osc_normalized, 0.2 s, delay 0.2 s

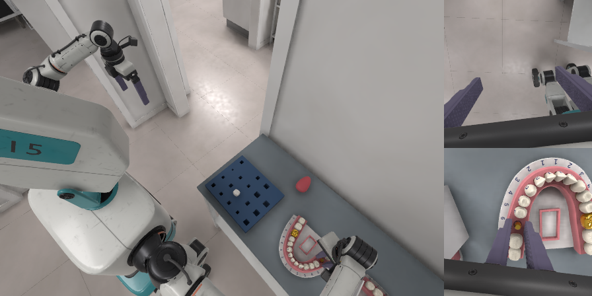R 364 -594 912, 0 0 -100, 40 92 0, 22. L 400 330 1145, 0 0 -100, 0 -100 0, 128. Base. Camera 131 -388 1786, 37 35 -86, 62 -78 -5

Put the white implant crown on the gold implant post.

[0.011, 0.253, 0.066, -0.001, -0.003, -0.217, 0.59, 0.000, 0.000, 0.000, 0.000, 0.000, 0.000, -1.00, 0.000, 0.000, 0.000]
